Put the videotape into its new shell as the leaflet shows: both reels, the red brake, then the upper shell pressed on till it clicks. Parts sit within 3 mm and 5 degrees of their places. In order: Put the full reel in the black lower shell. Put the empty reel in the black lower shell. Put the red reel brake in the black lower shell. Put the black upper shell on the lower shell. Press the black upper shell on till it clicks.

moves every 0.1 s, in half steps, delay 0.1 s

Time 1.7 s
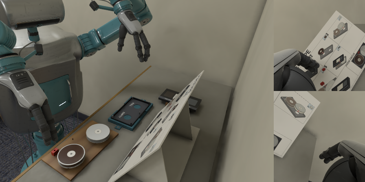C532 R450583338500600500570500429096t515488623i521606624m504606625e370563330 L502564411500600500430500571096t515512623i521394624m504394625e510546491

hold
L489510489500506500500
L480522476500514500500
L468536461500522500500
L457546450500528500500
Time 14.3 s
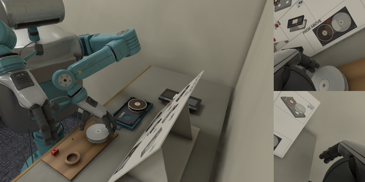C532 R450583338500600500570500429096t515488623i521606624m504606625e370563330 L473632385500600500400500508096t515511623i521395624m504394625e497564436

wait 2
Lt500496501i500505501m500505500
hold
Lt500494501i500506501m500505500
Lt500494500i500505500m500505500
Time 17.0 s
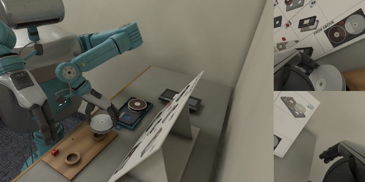C532 R450583338500600500570500429096t515488623i521606624m504606625e370563330 L480624393501600500400501498078t515497624i521402625m504407625e501553446

L565498574500468500500e533486564
L565500574500470500500e537496567
L561506569502472499500
L555512560502474499500
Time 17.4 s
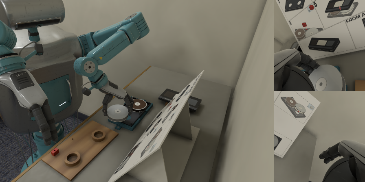C532 R450583338500600500570500429096t515488623i521606624m504606625e370563330 L494624408500600499403500476078t515497624i521402625m504407625e508552460

L534524538502484499500
L515532516
L503524503502498499500
hold
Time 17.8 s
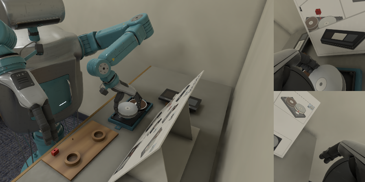C532 R450583338500600500570500429096t515488623i521606624m504606625e370563330 L500629415500600500406500466078t515497624i521402625m504407625e511555463

hold
hold
L500502500497500497500
L499508503492496495500
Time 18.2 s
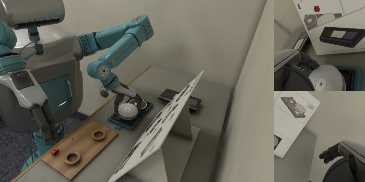C532 R450583338500600500570500429096t515488623i521606624m504606625e370563330 L500629415501600500406501466078t515497624i521402625m504407625e511555463

L499512503487494494500
L499510503490496495500
L501508502
L500510500
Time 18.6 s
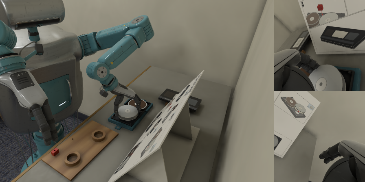C532 R450583338500600500570500429096t515488623i521606624m504606625e370563330 L500631415505600493407502463078t515497624i521402625m504407625e512556463

L500512500
L500512500
L500510500
L498510501
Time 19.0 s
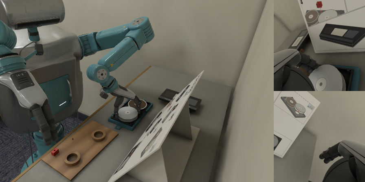C532 R450583338500600500570500429096t515488623i521606624m504606625e370563330 L500634415505600493407502463078t515497624i521402625m504407625e512558463

L500510500t501489501i499507501m501504500
L500508500
hold
hold
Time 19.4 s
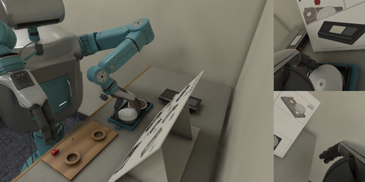C532 R450583338500600500570500429096t515488623i521606624m504606625e370563330 L500635416505600493407502463078t515497625i521403625m504407625e512559462

L500502500500502500500t501493500i499504501m500502500
L501502502499506498500t500498500i500501500m500501500
L501502504499506498500t500501500i500499500m500499500
L501500504500504500500t499502500i500499500m500498500
Lt499502500i500498500m500497500e496492500
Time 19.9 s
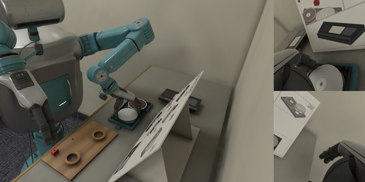C532 R450583338500600500570500429096t515488623i521606624m504606625e370563330 L500635416505600492406502466080t516499624i521401625m504406625e513559463

Lt499502500i500498500m500497500
L500494500i500497500m500497500
L500488500
L499480498500498500500
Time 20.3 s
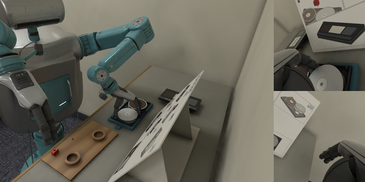C532 R450583338500600500570500429096t515488623i521606624m504606625e370563330 L500634416505600492406502467085t515501624i521399626m504403625e512557463

L499474498500496500500
L499468498500494500500t500501500i500501500
L499466498500494500500t500502500i500503500
L500478496t500502500i500504500
